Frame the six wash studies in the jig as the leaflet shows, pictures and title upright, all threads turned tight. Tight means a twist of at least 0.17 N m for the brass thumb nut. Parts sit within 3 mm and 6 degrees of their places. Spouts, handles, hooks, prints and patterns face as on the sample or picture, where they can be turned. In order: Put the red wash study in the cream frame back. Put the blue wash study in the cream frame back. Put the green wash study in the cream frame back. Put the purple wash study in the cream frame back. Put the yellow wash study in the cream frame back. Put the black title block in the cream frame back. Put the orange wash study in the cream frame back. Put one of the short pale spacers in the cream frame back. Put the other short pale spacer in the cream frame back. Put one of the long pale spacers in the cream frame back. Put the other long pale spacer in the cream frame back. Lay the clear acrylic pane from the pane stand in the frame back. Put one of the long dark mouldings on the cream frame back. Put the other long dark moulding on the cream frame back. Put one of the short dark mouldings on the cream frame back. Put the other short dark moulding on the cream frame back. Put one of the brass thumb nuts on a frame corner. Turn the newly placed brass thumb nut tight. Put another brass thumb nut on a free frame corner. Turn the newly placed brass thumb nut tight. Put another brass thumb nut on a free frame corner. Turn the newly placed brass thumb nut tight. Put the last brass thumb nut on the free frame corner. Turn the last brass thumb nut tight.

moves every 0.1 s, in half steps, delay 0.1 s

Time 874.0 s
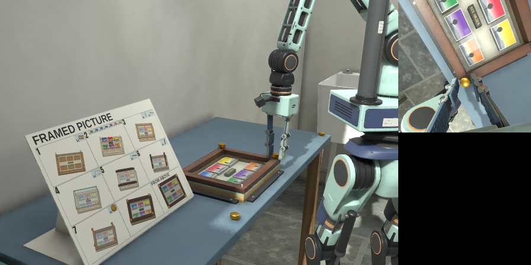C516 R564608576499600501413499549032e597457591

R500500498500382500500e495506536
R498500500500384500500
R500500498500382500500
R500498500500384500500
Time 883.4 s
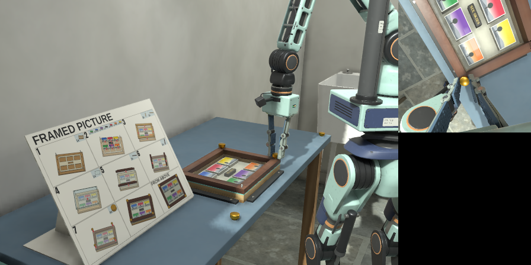C516 R565608577499600501440499580023e597457589

R496504499500606500500
R496504499500606500500
R496506499500602500500
R496506501500578500500
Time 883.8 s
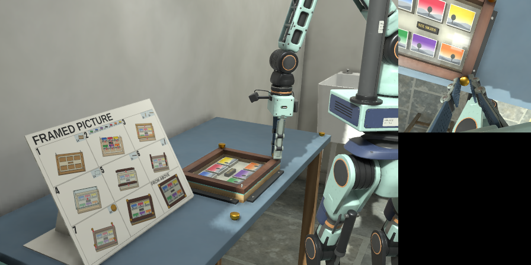C516 R565608576500600501512499599023e598457582

R498506502500552500500
R498506502500540500500
R498506502500536500500
R498506502500536502500
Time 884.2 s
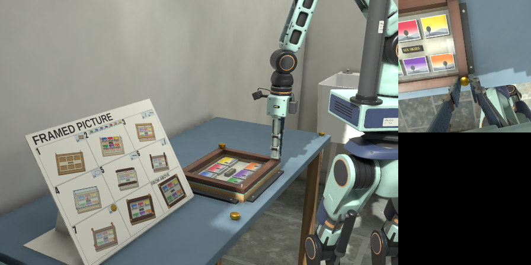C516 R565608576500600501544499590023e598457579

R498506502500540502500
R497506504500566500500e500506476
R497506504500592500500
R497506504500604500500
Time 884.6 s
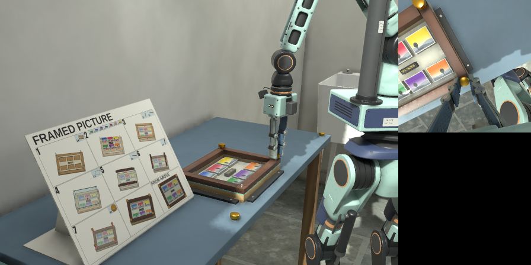C516 R565608576500600501580500560023e599457574

R497506504500600500500
R499506504502562500500
R499506504502524500500
hold
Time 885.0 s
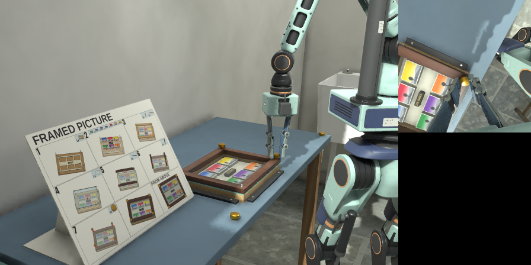C516 R565608576500600500598500517023e600458570

hold
R500500500500500500500
hold
hold
hold
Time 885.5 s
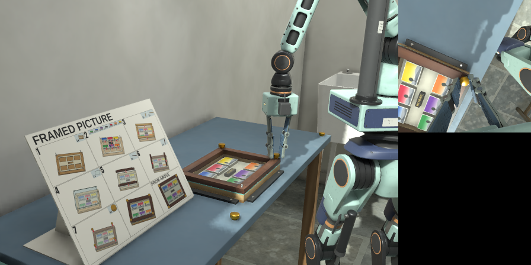C516 R565608576500600500599500517023e600458570

R500500500500500500510
R500500500500500500509
hold
hold
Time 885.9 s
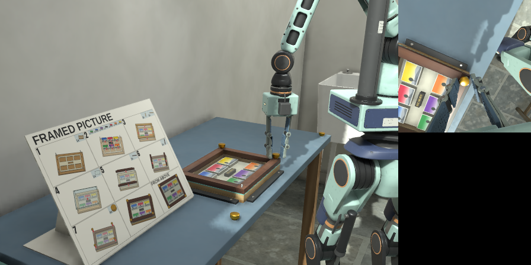C516 R565608576500600500598500517032e600458570

R500502502500484500500
R500504502500440500500
R500504502500402500500
R498502502500388500500
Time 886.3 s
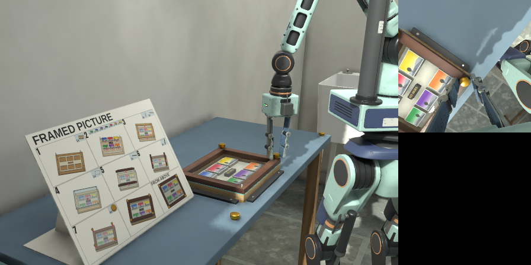C516 R565608576500600501584500555032e599458574

R498500500500386500500
R500500500500388500500
R500500498500386500500
R500500498498386500500
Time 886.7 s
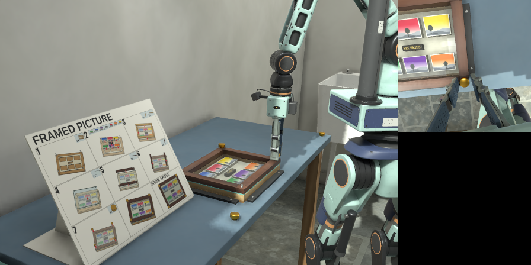C516 R565608576499600501513499599032e598457581

R500500500498388500500
R500500500500390500500
R500500498500388500500
R500500500500386500500
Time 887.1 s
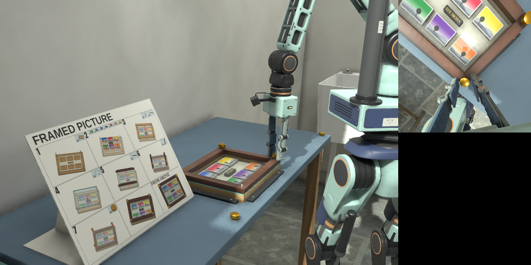C516 R565608576500600501434499575032e596458589

R500500502500388500500
R500500500500386500500
R500498498500388502500
R500500498500388502500e497506536
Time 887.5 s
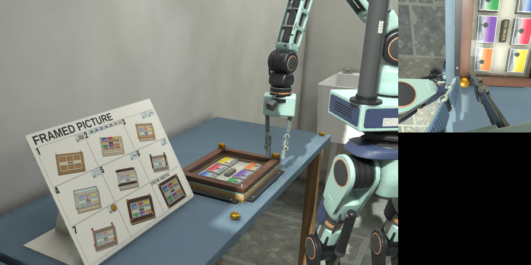C516 R565608576499600501400499499032e595459598

R500500500500386500500
R500500500500386500500
R500500500500386500500e496512542
R500500500500388500500
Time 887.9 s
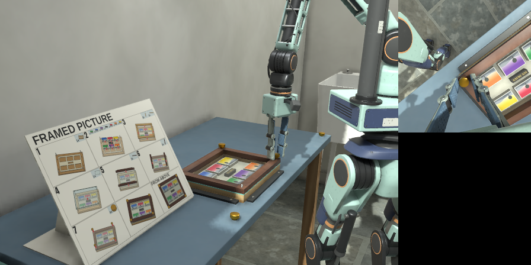C516 R565608576499600501436500423032e594462607

R498498500500388500500
R498498500500386502500
R500500500500406502480
R502500500500450500500
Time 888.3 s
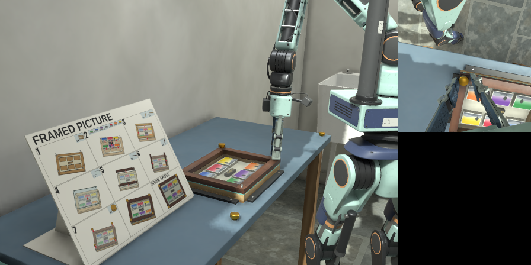C516 R564608576499600501510501401032e593465616

hold
hold
R498500498
hold
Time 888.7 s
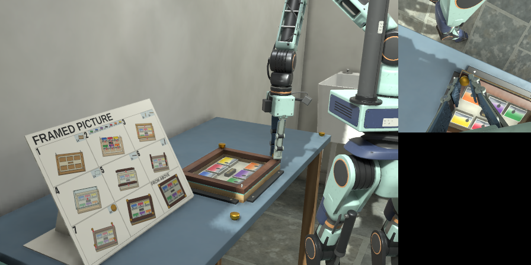C516 R565608577499600501517501401023e593466617

hold
hold
R500500498498544500500
R500502498498588500500
R500502498498604500500
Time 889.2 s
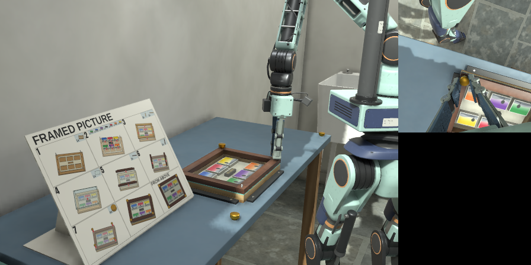C516 R565608577499600501485501401023e594464614

R500502498498604500500e503482454
R501502496498604500500
R501502496498604500500
R499502496498606500500
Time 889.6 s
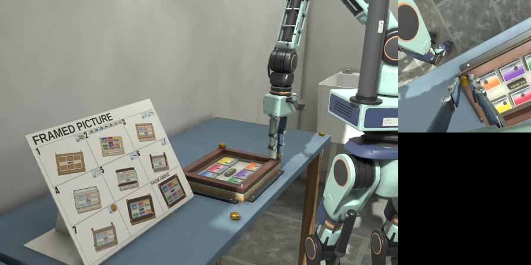C516 R565608577499600501420500440023e594460604

R499504496498604500500
R499504496498604500500
R499504496498606500500
R499504496500606500500
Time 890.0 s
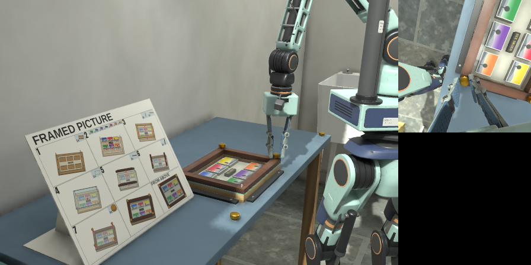C516 R565608577499600501401499514023e596458596

R499504496500606500500
R496504497498606500500
R496504497498604500500
R496506497500606500500
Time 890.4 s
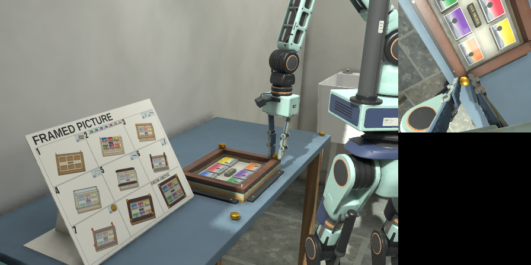C516 R565608577499600501441499581023e597457589

R496506499500604500500
R496506499498604500500
R496506499498606500500
R496506501500604500500
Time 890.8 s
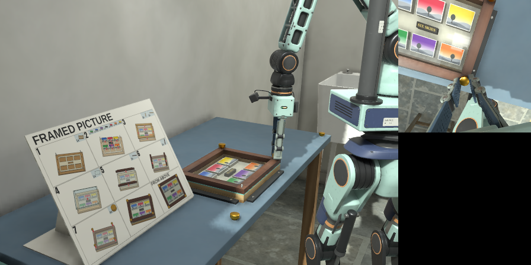C516 R565608576499600501514499599023e598457582

R496506501500606500500
R495506503500606500500
R497506504500604500500
R497508504500604500500
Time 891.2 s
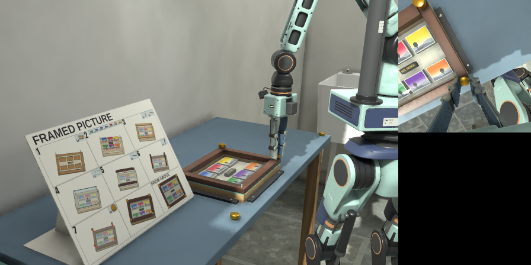C516 R565608576500600500580500560023e599457575

R497508504502598500500
R497508506502564500500
hold
hold
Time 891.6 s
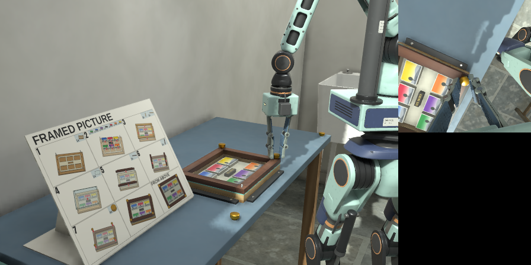C516 R565608576500600500598500517023e600458571

R500500500500500500500
hold
hold
hold
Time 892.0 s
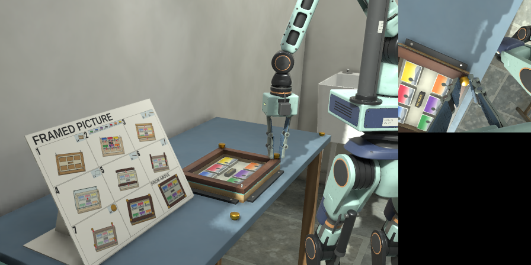C516 R565608576500600500599500517023e600458571

R498500502500500500510
R500500502500500500509
hold
hold
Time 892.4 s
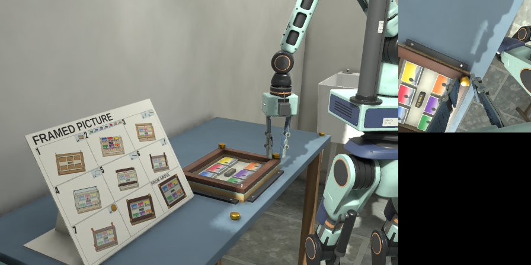C516 R565608576500600500599500517032e600458571

R500500498500496500500
R500504500500462500500
R499506504500418500500
R499504504500394500500
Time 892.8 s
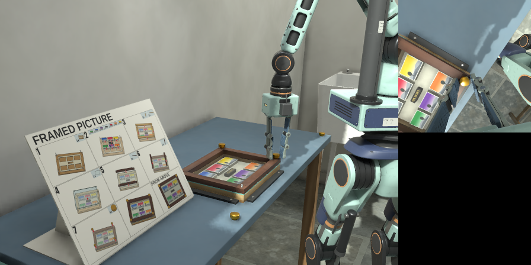C516 R565609576500600501589500546032e599458574

R498500500500388500500
R500500498500386500500
R500500498500386500500
R500500500500390500500
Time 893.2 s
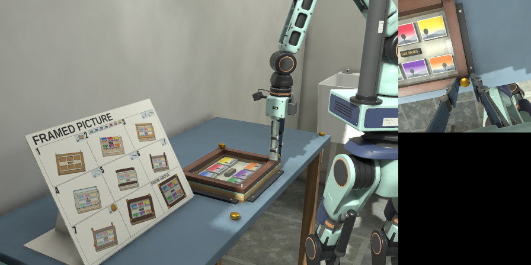C516 R565609576499600501522499597032e597457581

R500500500500390500500
R500500500500386500500
R500500500498388500500
R500500498498388500500
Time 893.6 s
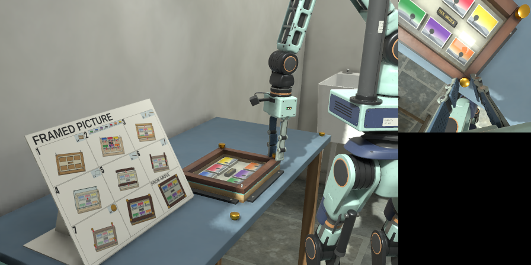C516 R565609576499600501442499581032e596458589

R500500500500388500500
R500500500500388500500
R500500500500388500500
R500500500500388502500
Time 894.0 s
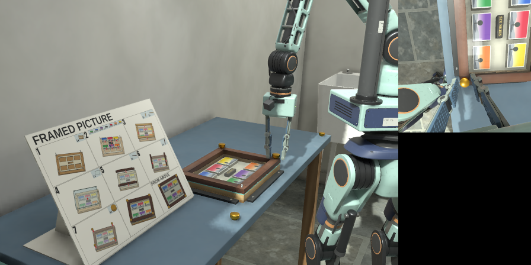C516 R565609576500600501400500510032e595459598

R500498498500388502500e497508536
R500498498500386500500
R500500500500388500500
R500500502500386500500
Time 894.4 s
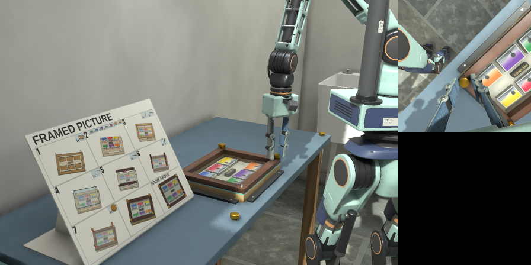C516 R564609576499600501427500431032e594462607

R500500500500386502500e496516540
R498500500500386502500
R500500498500390500480
R500500500500424500500
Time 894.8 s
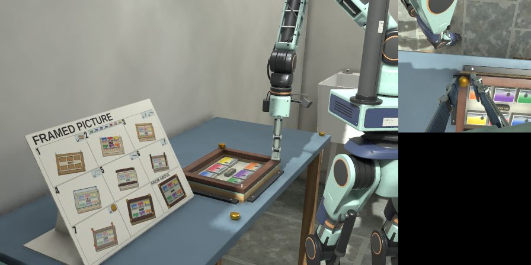C516 R565609576499600501504501400030e593466616

R500500500500470500500
hold
hold
hold
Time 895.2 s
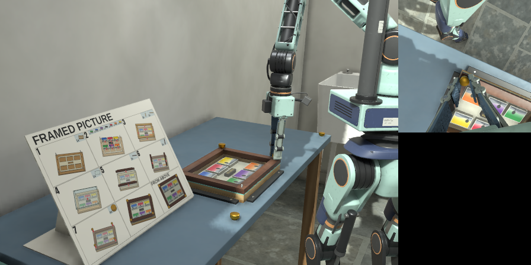C516 R565609577500600501517501402023e592467618

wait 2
R500500498498546500500
R500500498498592500500
R500500498500608500500
R501502496500608500500
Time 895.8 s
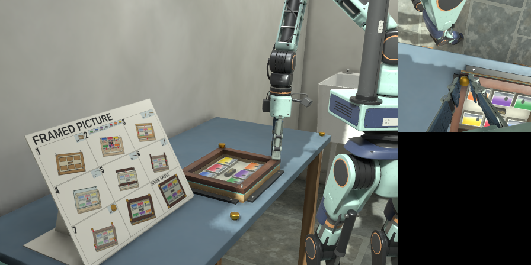C516 R565609577499600501475501403023e593464612

R501502496498612500500
R501502496498610500500
R499502496498610500500
R499502496498610498500e503488452
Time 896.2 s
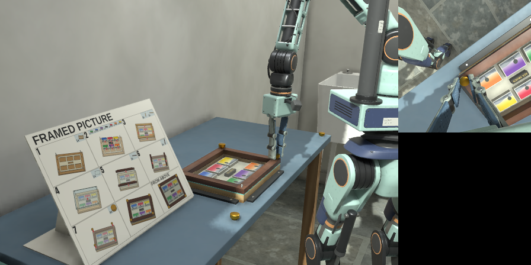C516 R565609577499600501412500452023e594460604

R499502496500610498500
R499504496500610500500
R499504496500608500500
R499504496500608500500
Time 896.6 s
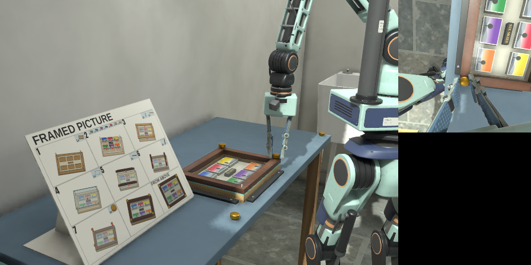C516 R565608577499600501405499531023e596458594

R496504497500610500500
R496504497500608500500
R496504497500610500500
R496504499500610500500
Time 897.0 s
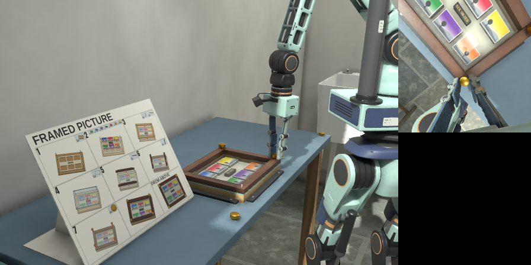C516 R565608576499600501457499590023e597457586

R496506499500610500500
R496506501500610500500
R496506501500612500500
R496506501500610500500
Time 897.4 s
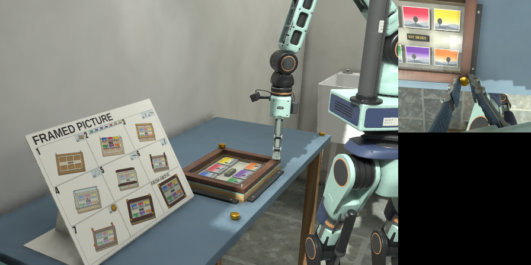C516 R565608576500600501536499593023e598457579

R497506504500610502500
R497506504500608502500
R497506504500608500500
R497506506502602500500
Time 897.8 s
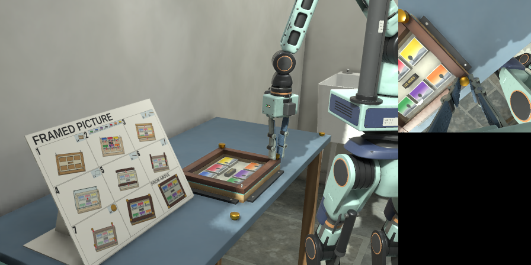C516 R565608576500600500593500537023e599458573

R499506506502564500500
R499506506502524500500
hold
hold
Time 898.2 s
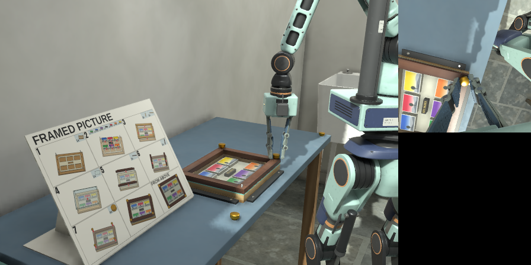C516 R565608576499600500600501500023e600458570

R500500500500500500500
hold
hold
hold
R500500500500500500510
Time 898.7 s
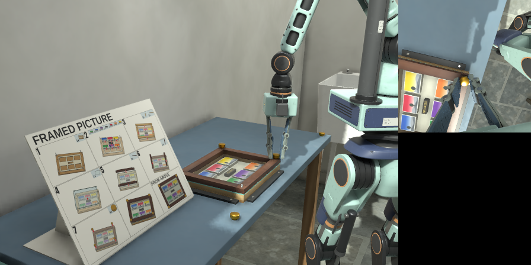C516 R565608576499600500600501500023e600458570

R500500500500500500509
hold
hold
R500500500500498500500
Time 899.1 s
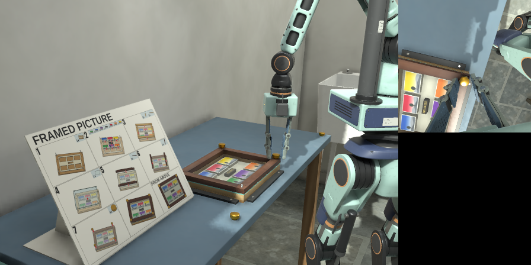C516 R565608576499600500600501500032e600458570

R500502502500470500500
R499506504500432500500
R499504504500412500500
R498502502500410500480
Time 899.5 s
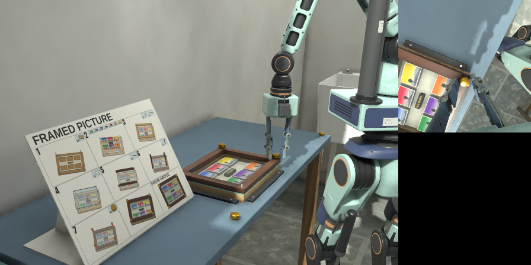C516 R565609576499600501594500533032e598458574

R498502500500440500500
R500500498500476500500
hold
hold
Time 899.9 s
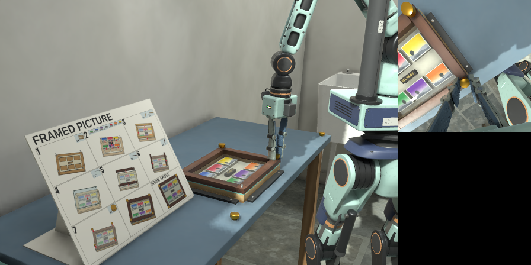C516 R564609576499600501576500565023e598458576

hold
hold
hold
R500500500500526500500
R500500500500550500500
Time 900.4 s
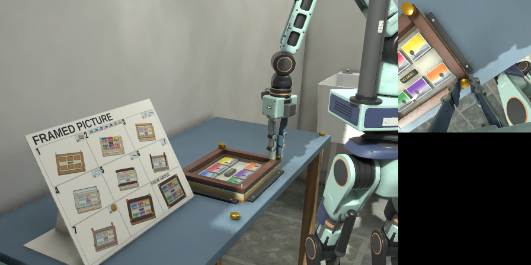C516 R564609576499600501578500563022e598458575

R500500500500558500500
R500500500500554500500
R500500500500534500500
hold
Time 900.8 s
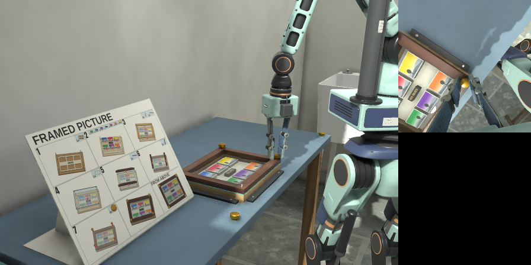C516 R565609576499600501596500527022e598458572

R500500500500502500500
hold
R500500500500500500510
R500500500500500500509
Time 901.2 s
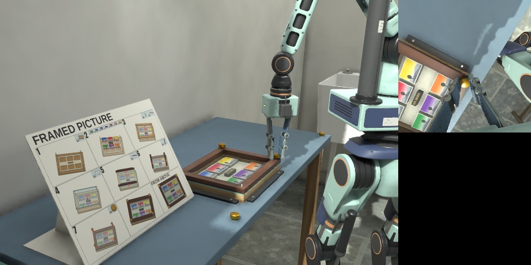C516 R565609576499600501597501525023e598458572

hold
hold
R500502500500500500490
R500502500500500500480
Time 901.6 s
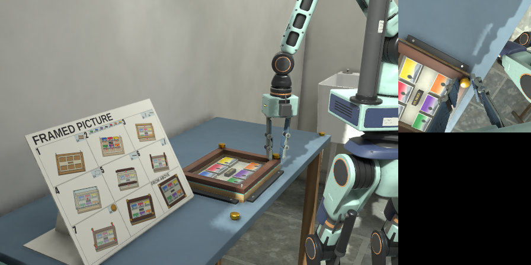C516 R565609576499600501597501525030e599458572

hold
hold
hold
hold
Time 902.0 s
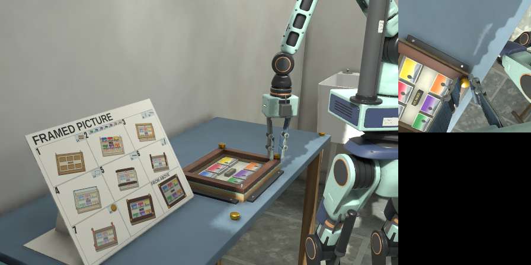C516 R565609576499600501597501525022e598458572

R500500500500500500510
R500500500500500500509
hold
hold
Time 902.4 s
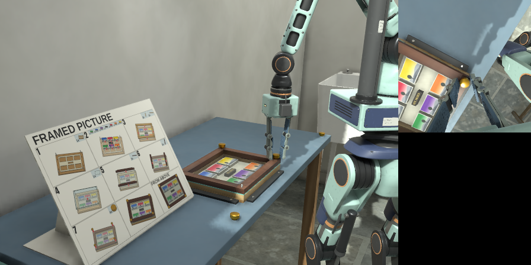C516 R565609576499600501597501525031e599458572

R500502500500500500490
R500502500500500500480
hold
hold
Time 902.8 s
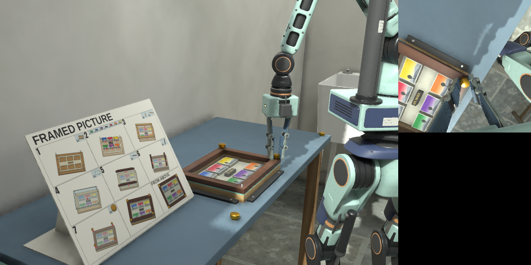C516 R565609576499600501597501525023e599458573

hold
hold
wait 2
R500500500500500500510
R500500500500500500509
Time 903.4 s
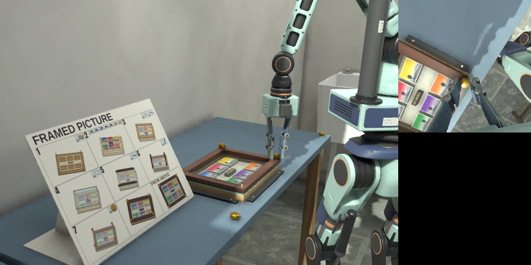C516 R565609576499600501597501525024e599458573

hold
R500502500
R500502500500500500480
hold
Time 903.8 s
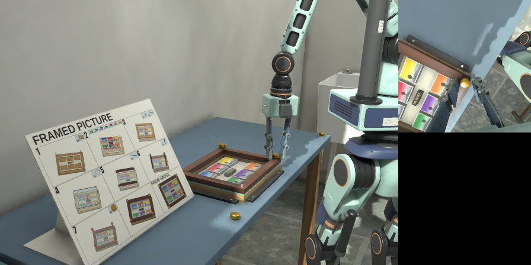C516 R565609576499600500597501525026e599458573

hold
hold
hold
hold
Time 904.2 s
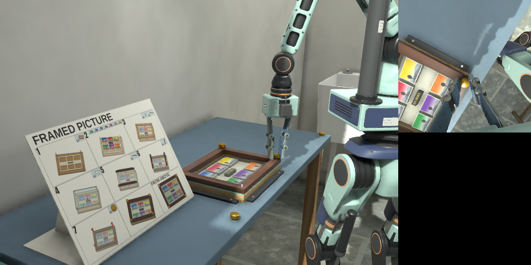C516 R565609576499600500597501525022e599458573

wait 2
R500500500500500500510
R500500500500500500509
hold
R500502500
R500502500500500500480
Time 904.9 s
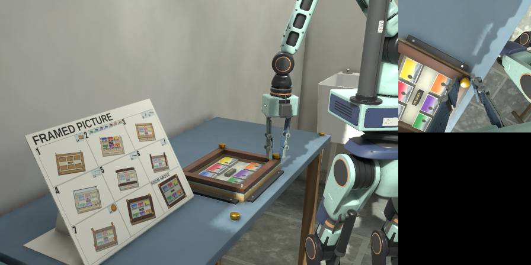C516 R565609576499600500597501525031e599458573

hold
hold
hold
hold
